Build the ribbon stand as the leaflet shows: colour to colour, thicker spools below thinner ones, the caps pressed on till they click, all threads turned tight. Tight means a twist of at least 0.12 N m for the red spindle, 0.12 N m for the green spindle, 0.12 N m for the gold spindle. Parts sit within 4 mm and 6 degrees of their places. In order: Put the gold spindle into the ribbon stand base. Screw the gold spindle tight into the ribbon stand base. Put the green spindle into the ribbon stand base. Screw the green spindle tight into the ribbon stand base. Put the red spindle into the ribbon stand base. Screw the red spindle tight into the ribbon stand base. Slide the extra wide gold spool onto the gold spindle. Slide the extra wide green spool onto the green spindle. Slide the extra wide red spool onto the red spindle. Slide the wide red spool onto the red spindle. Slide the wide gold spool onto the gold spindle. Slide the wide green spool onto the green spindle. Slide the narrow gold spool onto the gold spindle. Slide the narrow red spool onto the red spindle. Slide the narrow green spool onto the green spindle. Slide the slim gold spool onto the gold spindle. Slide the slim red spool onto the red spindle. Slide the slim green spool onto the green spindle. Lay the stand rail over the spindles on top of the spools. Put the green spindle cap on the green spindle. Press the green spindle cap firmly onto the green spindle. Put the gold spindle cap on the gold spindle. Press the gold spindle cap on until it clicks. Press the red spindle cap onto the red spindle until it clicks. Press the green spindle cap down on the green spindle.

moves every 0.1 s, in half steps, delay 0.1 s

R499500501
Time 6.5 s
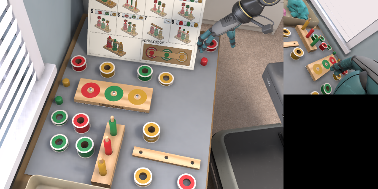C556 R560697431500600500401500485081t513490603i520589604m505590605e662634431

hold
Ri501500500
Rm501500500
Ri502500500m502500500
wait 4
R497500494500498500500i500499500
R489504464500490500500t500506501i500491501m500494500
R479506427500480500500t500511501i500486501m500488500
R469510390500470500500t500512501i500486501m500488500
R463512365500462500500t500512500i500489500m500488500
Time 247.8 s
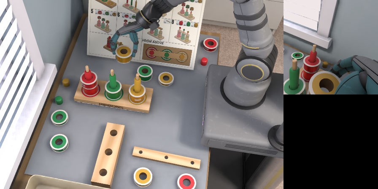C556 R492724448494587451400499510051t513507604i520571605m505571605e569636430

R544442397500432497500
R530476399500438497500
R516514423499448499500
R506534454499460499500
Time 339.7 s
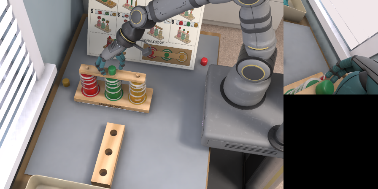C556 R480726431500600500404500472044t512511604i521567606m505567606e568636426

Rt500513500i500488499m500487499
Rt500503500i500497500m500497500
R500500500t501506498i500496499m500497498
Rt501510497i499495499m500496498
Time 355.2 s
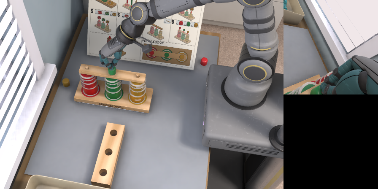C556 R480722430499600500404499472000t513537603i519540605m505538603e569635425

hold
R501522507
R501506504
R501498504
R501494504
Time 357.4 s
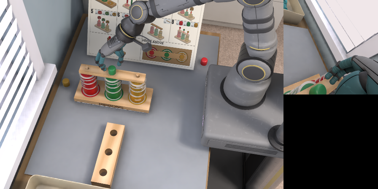C556 R480722431500600500404500472036t512515605i520564605m506563605e570635425

R499526501
R500524500
R500516500
hold
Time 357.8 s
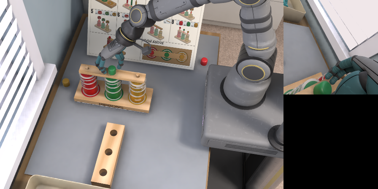C556 R480726431500600500404500472036t512515605i520564605m506563605e568636425

hold
hold
R500502503t500504500i500497500m500497500
R500504503t500510500i500492500m500491500
Rt500513500i500488500m500488500
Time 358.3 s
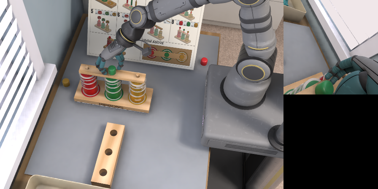C556 R480726431500600500404500472030t512518605i520561605m506561605e568636426

Rt500512500i500488500m500489500
Rt501506498i499499499m499499499
Rt502517494i499496498m499495497
Rt503527488i498491495m499490494
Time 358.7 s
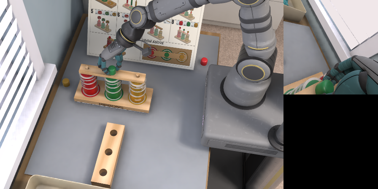C556 R480727431500600500404500472020t512523605i520556605m505555605e568636426

Rt503527488i498488496m499489494
R497498500t503528488i498485495m499486494
hold
R497494500m500487495
R497490500
R497488500
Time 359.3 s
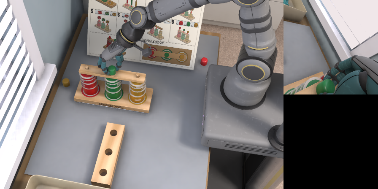C556 R480727431500600500404500472017t512524604i520554605m504554605e568636426

R497486500
R497486500
hold
R499486501
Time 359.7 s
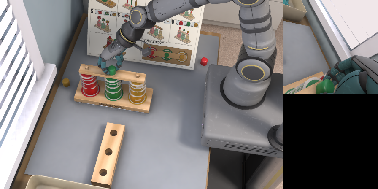C556 R480726431500600500404500472018t512524604i520555605m504554605e568636426

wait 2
R499488501499500501500
R500488503
R501488504496500501500
hold
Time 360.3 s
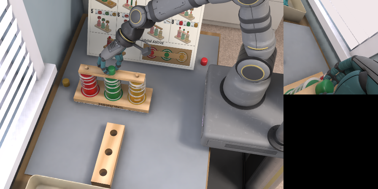C556 R480726431500600499404500472018t512524604i521555605m504554605e568636426

hold
R501488501
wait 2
R501494501t501515495i498493498m500494497
R501500501t500499500i499500500m500499500
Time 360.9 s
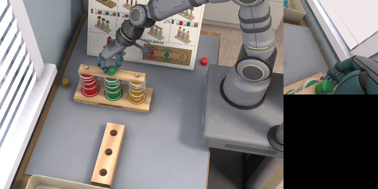C556 R480726431500600498404499472018t512524604i521555605m504554605e568636426

Ri500501500m500501500
R501498501t500499500i500502500m500502500
R503484500499500499500t500499500i501502500m500502500
R501466504497502497500t500498500i500502500m500503500
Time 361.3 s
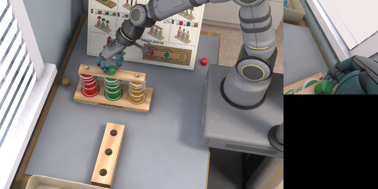C556 R480725431500600498404499472023t512522605i521558605m504556606e568636426

R495448524487510495500t500492500i500508500m500508500
R485444552476520495500t500487500i500513500m501513500
R468476586461532493500i500510500
R450516608452540492500t501493500
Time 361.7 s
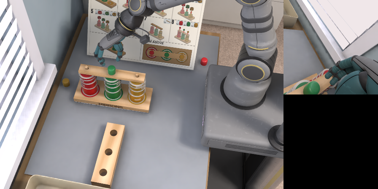C556 R479718435501599490402499479040t512513605i521567606m505565606e569635426

R432558612445544493500i499501500
R418584600443546498500
R408600574443548503500
R400610548444546508500
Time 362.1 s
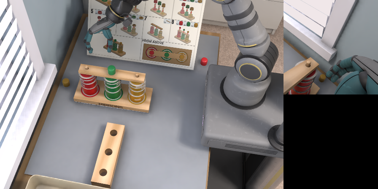C556 R465728453498590456400501506049t513509605i520569605m505570606e552648441

R395612518457536510500
R391610494471524507500
R392600471486514505500
R400588456
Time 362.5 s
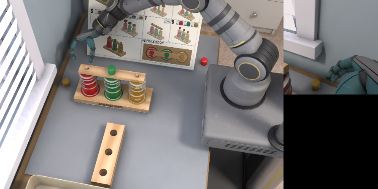C556 R447746453487579440403501522049t513509605i520569606m505570606e539667449

R418568453
R439550458
R464528470
hold
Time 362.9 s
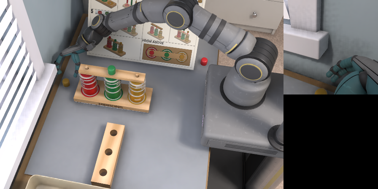C556 R436755446486579440403500524049t513509605i520569606m505570606e531680446

hold
hold
hold
hold
R500516500t500506500i500495500m500494500
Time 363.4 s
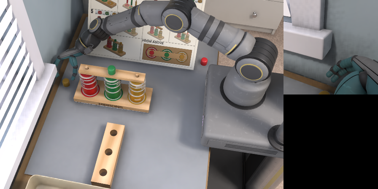C556 R435756445485579440403500524049t513509605i520569605m505570606e531680446

R499532499t500511500i500489500m500488500
R497544500501500499500t500512500i500488500m500487500
R499540501t500511500i500488500m500488500
R500530500t500509500i500494500m500494500
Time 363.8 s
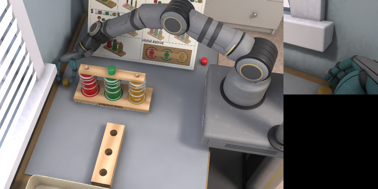C556 R435762445486579440403500524025t513520605i520558606m505557606e530684446

R500518500t500504500i500495500m500496500
R500512500t500503499i500498499m500497499
Rt500507497i499496498m500495497
Rt500513496i499494498m500493497
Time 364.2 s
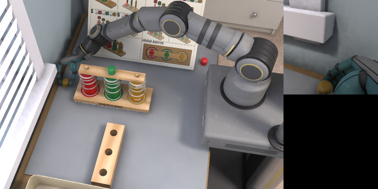C556 R435764445485579440403500524021t514521605i520555605m506555606e530686447

hold
Rt499513497i499494499
Rm499493498
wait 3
R501500501
R503486503
R505466506500498500500
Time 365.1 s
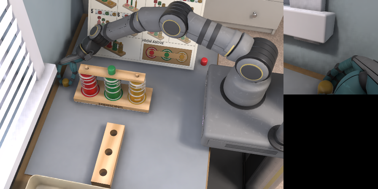C556 R435764445486579441403500524020t513522604i520554605m505554605e530686447

R516438518500492500500t499511497i500495498m500494498
R528418531500488500500t500509498i500496499m500495498
R546400547500484500500
R560390553500480500500t501510498
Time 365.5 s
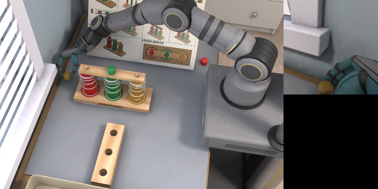C556 R439752450488579440402500519020t512522604i520554605m505555606e533678448

R577382557499478499500t501511497i499495499m500494498
R587380553499478499500t501513496i499495498m500493497e549424509
R596380548499478499500i499494498e554422502
R602382540499476499500
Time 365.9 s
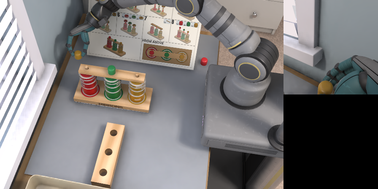C556 R450735458495579439400500509020t513522604i520554605m506554605e539668450

R609386530499476499500
R617394520499476499500
R623420506499476499500
R619452496499478499500
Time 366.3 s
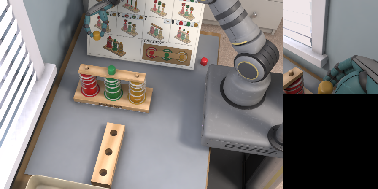C556 R471715463503579439400500494020t513522604i520554605m506554605e552652449

R590494491499482499500
R553522492499486499500
R523530495
hold
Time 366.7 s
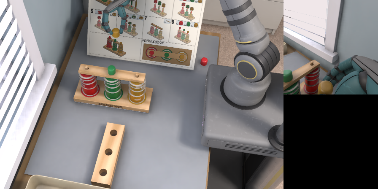C556 R483716462509579439401500486020t513522604i520554605m506554605e557648448

hold
R501502499500498500500
hold
hold
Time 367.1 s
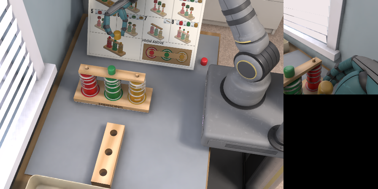C556 R483717461510579439401500485020t513522604i520554605m506554605e556649448

hold
B498503500
B491512500
Rt502513497 B482525500
R503496494 B474536500
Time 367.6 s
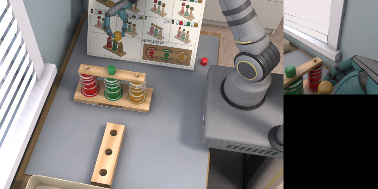C556 R485718459510579439401500485020t513522604i520554605m506554605e559649443

B468543500
B466546500
B468544500
B473537500
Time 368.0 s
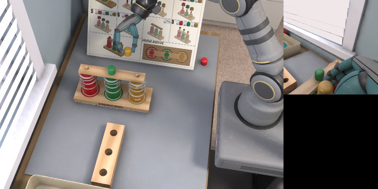C556 R495717438510579439401500485020t514522604i520554605m506554605e570649423

B480527500
B489514500
hold
hold
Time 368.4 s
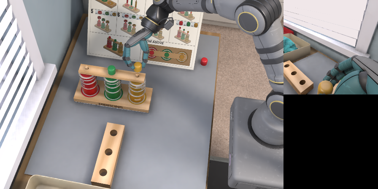C556 R501717427509579439401500485020t514522604i520554605m506554605e574649415

hold
hold
hold
hold
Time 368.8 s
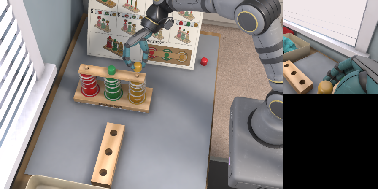C556 R501717428510579439401500485020t514522604i520554605m506554605e574649415

R501506501500514500500
R503512500500526500500
R504518502500542500500
R506520500500548500500
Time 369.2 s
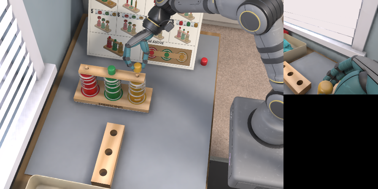C556 R501718428504579439400500493020t514522604i520554605m506554605e575648414

R506520500500548500500
R506518500500544500500
R504512502500530500500
hold
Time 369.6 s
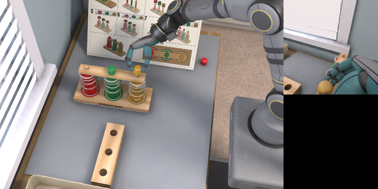C556 R501722428487579440402500522020t514522604i520554605m506554605e580642409

hold
hold
hold
R496504498504500496500
R493508498507500493500
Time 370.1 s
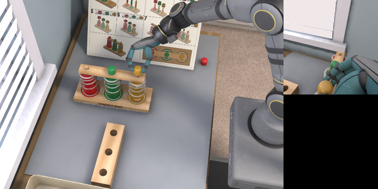C556 R501722428486579440403500524020t514522604i520554605m506554605e581642408

R493514498507500493500
R497518500
R500518500
R500518500
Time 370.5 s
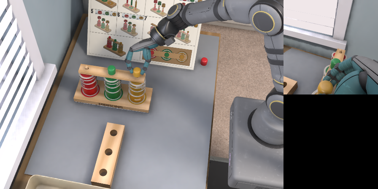C556 R501724428488581443403502524020t514522604i520554605m506554605e580642408

hold
hold
hold
hold
R500502500t500507498i500497499m500497499
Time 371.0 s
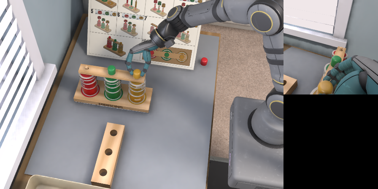C556 R501726428488581443403502524020t514522604i520554605m506554605e579643409

Rt500499500i500499500m500499500
R500500500i500501500m500501500
R500498500t500499500i500502500m500502500
R500496500t500499500i500503500m500503500
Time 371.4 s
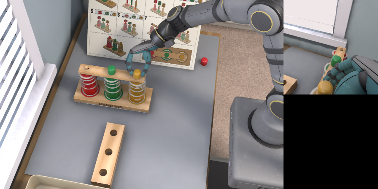C556 R501726428488581443403502524023t514520604i520555605m506555605e579643409

R500496500503498500500t500498500i500503500m500503500
R499496499517492498500t500492500i500509500m500509500
R499498496536486497500t499492500i500510500m500510500
R497498494548480496500i500509500
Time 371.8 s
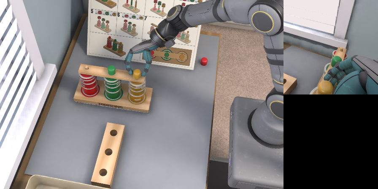C556 R501726428490584447402502522033t514516604i520561605m506561605e580642408

R499498493553478495500
R499498493553478495500
R499498493553478495500
R499498493554478497500
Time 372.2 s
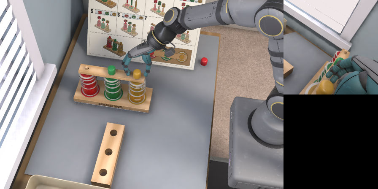C556 R501726427497596472400499510043t513511604i520567605m506567605e581640403

R499498493551478496500
R499500496538484497500
hold
R500500500
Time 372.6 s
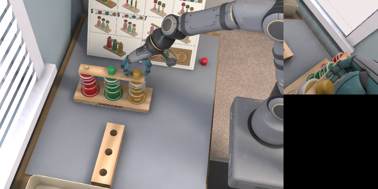C556 R501726427500600500400500498044t513511604i520567605m506567605e584637398

hold
hold
hold
Rt500507500i500494500m500494500
R499502499t500512500i500489500m500489500
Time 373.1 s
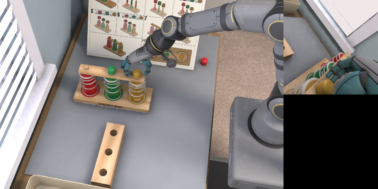C556 R501726427500600500400500498042t513512604i520567605m506566605e584637398

Rt500513500i500488500m500488500
R499502499499500499500t500503500i500496500m500497500
R499500501t500504499i499498499m499498499
Rt501509498i499497499m499496498
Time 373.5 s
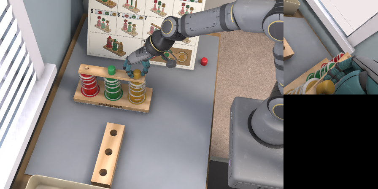C556 R501726427500600500400500498024t513521604i520557605m506558605e584637398

Rt501512497i499495499m499494498
Rt501511497i500495499
Rt500511497i500495499m500495499
hold
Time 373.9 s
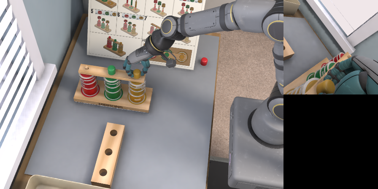C556 R501727427500600500400500498020t513524604i520556605m505555605e584637398

Rt500511497i499495499
Rm500495498
Rt501512497i499495499
hold
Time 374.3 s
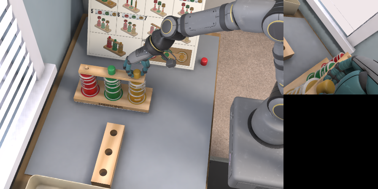C556 R501727427500600500400500498019t513523604i520555605m505555605e584637398

hold
Rt502519494i499491498m500492497
Rt503526489i498488496m500488495
Rt503527489i498487496
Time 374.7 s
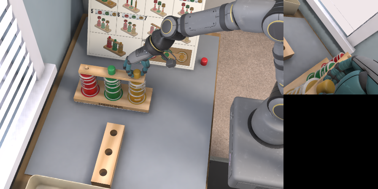C556 R501727427500600500400500498018t513524604i520555605m505555605e584637398

R500502500t503528488i498486495m499487494
R500506500
R499512501
R499516501
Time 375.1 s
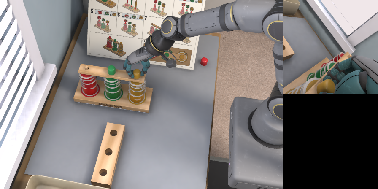C556 R501727427500600500400500498017t513525604i520554605m504555604e584637398

R499520501
R499520501
hold
R499510501
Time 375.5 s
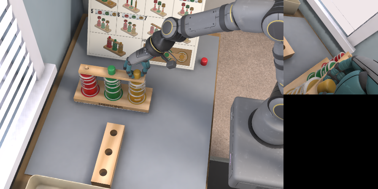C556 R501728427500600500400500498017t513524604i520554605m504554604e583638398

R499504501
R499498501
R499494501
R499494501
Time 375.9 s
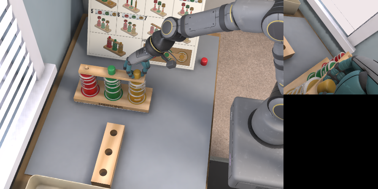C556 R501727427500600500400500498017t513524604i520554605m504554604e583638398

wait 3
R499498501t501515495i499493498m501494498
R499500501t500501500i500499500m500499500
Rt500499500i500501500m500501500
R500498500t500499500i500502500m499502500
R500482500t500499500i500503500m500503500
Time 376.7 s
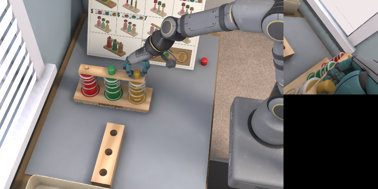C556 R501727427500600500400500498021t513522605i521555605m504555604e583638398

R503462500500504500500t500498500i500503500m500503500
R514438503500516500500t500491499i500509500m500509500
R534422507500532500500t500486499i500512500m501513500
R566418518500552500500t500489500m501510501
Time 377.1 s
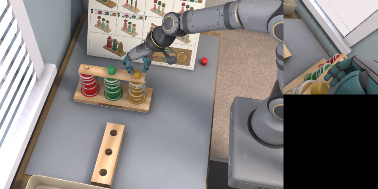C556 R502721427500600500400500502032t513517604i521561605m504561604e586636396

R594424531500564500500t500494500i499506500
R616438543500572500500
R625452553500574500500m500501500
R628466562501574499500
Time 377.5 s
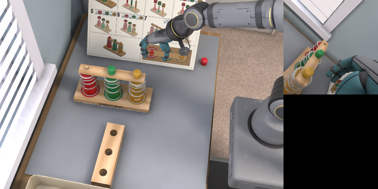C556 R517709432500600500407500537048t513509604i520569605m505569605e602633388

R627478570500574497500
R626492577500574497500
R621508584500576497500
R614526588500576497500
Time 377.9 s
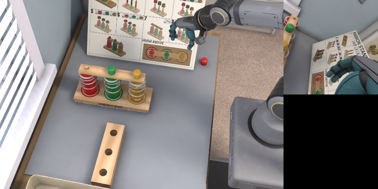C556 R540705446499600500434500575048t513509604i520569605m505570605e615634378

R607544592500576497500
R595566589500574497500
R582580583501572499500
R560582565501562499500
